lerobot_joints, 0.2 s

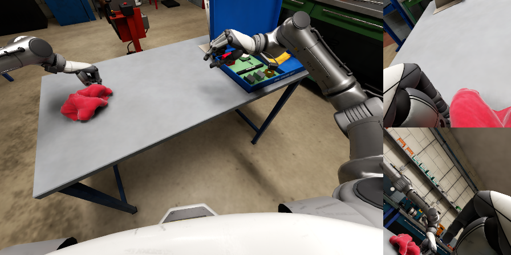R joints 43 58 -19 103 143 -56 -63, 597 -141 998, 8 79 -61, -7 61 79, 11, tips 15 31 134, 16 70 135, 7 47 80, -11 43 71. L joints 68 71 -67 90 107 -51 -15, 705 335 840, -9 -8 -99, -72 70 0, 0, tips 17 -43 135, 18 -57 136, 7 -48 68, -11 -46 60. Torso joints 580. Base. Head -8 54. Camera 128 -10 1269, 58 -8 -81, -14 -99 0
{"right_j1.pos": 42.5, "right_j2.pos": 57.5, "right_j3.pos": -19.2, "right_j4.pos": 102.7, "right_j5.pos": 142.9, "right_j6.pos": -56.1, "right_j7.pos": -62.9, "right_grip.pos": 11, "right_thumb_x.pos": 15.4, "right_thumb_y.pos": 31.2, "right_thumb_z.pos": 133.9, "right_index_x.pos": 16.5, "right_index_y.pos": 70.3, "right_index_z.pos": 135.3, "right_middle_x.pos": 6.7, "right_middle_y.pos": 47.1, "right_middle_z.pos": 80.1, "right_ring_x.pos": -10.8, "right_ring_y.pos": 43.5, "right_ring_z.pos": 71.2, "left_j1.pos": 67.8, "left_j2.pos": 71.0, "left_j3.pos": -67.0, "left_j4.pos": 90.0, "left_j5.pos": 107.3, "left_j6.pos": -50.5, "left_j7.pos": -15.3, "left_grip.pos": 0, "left_thumb_x.pos": 17.2, "left_thumb_y.pos": -42.9, "left_thumb_z.pos": 135.2, "left_index_x.pos": 17.7, "left_index_y.pos": -57.0, "left_index_z.pos": 136.0, "left_middle_x.pos": 7.1, "left_middle_y.pos": -48.2, "left_middle_z.pos": 68.1, "left_ring_x.pos": -10.7, "left_ring_y.pos": -45.9, "left_ring_z.pos": 60.4, "t1.pos": 580.4, "forward.pos": 0.0, "left.pos": 0.0, "turn_left.pos": 0.0, "pan.pos": -7.8, "tilt.pos": 53.9}

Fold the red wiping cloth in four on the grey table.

{"right_j1.pos": 42.5, "right_j2.pos": 57.6, "right_j3.pos": -19.1, "right_j4.pos": 102.8, "right_j5.pos": 142.9, "right_j6.pos": -56.1, "right_j7.pos": -62.9, "right_grip.pos": 11, "right_thumb_x.pos": 15.1, "right_thumb_y.pos": 31.0, "right_thumb_z.pos": 133.9, "right_index_x.pos": 16.5, "right_index_y.pos": 70.4, "right_index_z.pos": 135.0, "right_middle_x.pos": 6.6, "right_middle_y.pos": 47.2, "right_middle_z.pos": 80.4, "right_ring_x.pos": -10.7, "right_ring_y.pos": 43.3, "right_ring_z.pos": 70.7, "left_j1.pos": 68.8, "left_j2.pos": 71.6, "left_j3.pos": -66.3, "left_j4.pos": 90.2, "left_j5.pos": 107.8, "left_j6.pos": -51.9, "left_j7.pos": -14.9, "left_grip.pos": 0, "left_thumb_x.pos": 22.1, "left_thumb_y.pos": -81.2, "left_thumb_z.pos": 115.3, "left_index_x.pos": 25.6, "left_index_y.pos": -20.2, "left_index_z.pos": 115.1, "left_middle_x.pos": 7.1, "left_middle_y.pos": -48.1, "left_middle_z.pos": 68.0, "left_ring_x.pos": -10.7, "left_ring_y.pos": -45.8, "left_ring_z.pos": 60.4, "t1.pos": 580.5, "forward.pos": 0.0, "left.pos": 0.0, "turn_left.pos": 0.0, "pan.pos": -7.9, "tilt.pos": 53.8}
